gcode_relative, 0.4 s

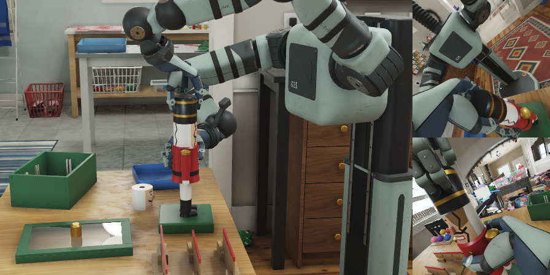R 464 101 158, 26 93 -25, 96 -27 1, 50, tips 13 8 105, 18 71 105, 4 72 106, -10 72 102. L 465 99 271, -1 1 -100, 94 34 0, 45, tips 12 -11 104, 20 -69 105, 5 -69 105, -8 -34 53. Base. Camera 839 1337 530, -31 -92 -25, -95 32 0

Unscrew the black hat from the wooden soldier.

T1 G91 G1 X-0.2 Y0.4 Z0.1 A0.0 B0.0 C0.0 S35.7
T2 G91 G1 X-1.0 Y-0.3 Z-0.5 A-0.3 B-0.8 C47.7 S30.3
T2 M100 (thumb) 0.0 -1.8 -1.1
T2 M100 (index) -0.2 1.8 0.1
T2 M100 (middle) 0.0 1.4 -0.3
T2 M100 (ring) 0.0 0.0 -1.5
